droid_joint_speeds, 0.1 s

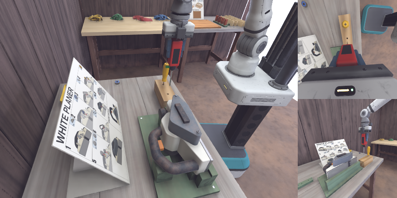R joints -25 15 102 0 62 -74, 501 210 268, 0 1 -100, -99 -16 0, 42. Torso joints 519. Base. Camera 620 842 537, -3 -78 -63, -100 0 4

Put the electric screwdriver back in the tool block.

[0.03, 0.02, 0.13, 0.01, -0.17, -0.14, 0.71, 0.000, 0.000, 0.000, 0.00]
